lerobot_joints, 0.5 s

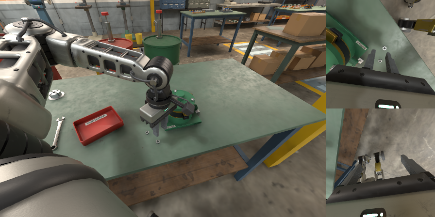R joints 118 58 -95 122 -67 98 -115, 341 -215 1067, 0 0 -100, 0 -100 0, 110. L joints 101 60 -107 130 -91 81 -28, 333 210 916, 0 0 -100, -99 13 0, 29. Torso joints 392. Base. Head 34 43. Camera 109 46 1270, 61 41 -68, 56 -83 0
{"right_j1.pos": 118.1, "right_j2.pos": 58.0, "right_j3.pos": -94.7, "right_j4.pos": 121.9, "right_j5.pos": -67.1, "right_j6.pos": 98.3, "right_j7.pos": -115.0, "right_grip.pos": 100, "left_j1.pos": 101.1, "left_j2.pos": 59.8, "left_j3.pos": -107.2, "left_j4.pos": 130.2, "left_j5.pos": -90.8, "left_j6.pos": 80.6, "left_j7.pos": -27.8, "left_grip.pos": 27, "t1.pos": 391.8, "forward.pos": 0.0, "left.pos": 0.0, "turn_left.pos": 0.0, "pan.pos": 34.1, "tilt.pos": 43.0}

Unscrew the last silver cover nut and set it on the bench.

{"right_j1.pos": 118.0, "right_j2.pos": 58.1, "right_j3.pos": -94.8, "right_j4.pos": 122.0, "right_j5.pos": -67.3, "right_j6.pos": 98.2, "right_j7.pos": -115.1, "right_grip.pos": 100, "left_j1.pos": 104.8, "left_j2.pos": 48.9, "left_j3.pos": -98.4, "left_j4.pos": 110.3, "left_j5.pos": -80.1, "left_j6.pos": 89.3, "left_j7.pos": -81.5, "left_grip.pos": 22, "t1.pos": 393.1, "forward.pos": 0.0, "left.pos": 0.0, "turn_left.pos": 0.0, "pan.pos": 34.0, "tilt.pos": 43.0}
